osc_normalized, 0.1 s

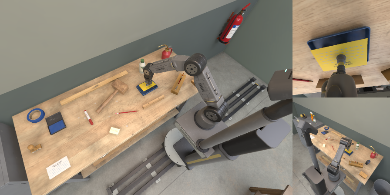R 559 165 43, 0 0 -100, 1 -100 0, 0. Base. Camera 44 606 992, 38 -33 -86, -57 -82 6

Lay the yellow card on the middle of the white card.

[-0.004, 0.000, 0.092, 0.000, 0.000, 0.000, 1.00, 0.000, 0.000, 0.000]
